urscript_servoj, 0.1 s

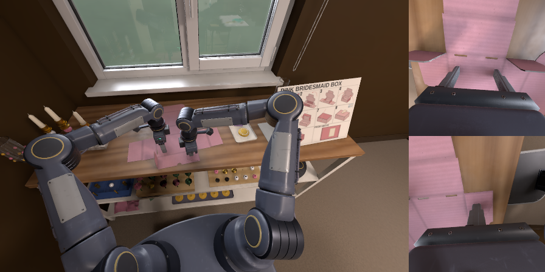R joints 14 55 55 99 -63 75 -22, 447 -53 20, 0 0 -100, -100 2 0, 0. L joints 13 64 56 78 -68 82 -37, 542 70 14, 0 0 -100, 100 -1 0, 80. Torso joints 375. Base. Head -14 50. Camera 45 -18 625, 62 -15 -77, -24 -97 0
servoj([0.2407, 0.9585, 0.9652, 1.7346, -1.1038, 1.3014, -0.3831]) # right
rq_move(255) # right
servoj([0.2304, 1.1195, 0.9789, 1.3672, -1.1828, 1.4301, -0.6517]) # left
rq_move(69) # left
set_torso([0.375])
set_base([0.000, 0.000, 0.0000])
set_head([-0.2428, 0.8740])

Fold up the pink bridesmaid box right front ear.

servoj([0.2439, 0.9437, 0.9713, 1.7647, -1.0961, 1.2954, -0.3683]) # right
servoj([0.2352, 1.1375, 0.9662, 1.3717, -1.1955, 1.4094, -0.6485]) # left
set_torso([0.374])
set_base([0.000, 0.000, 0.0001])
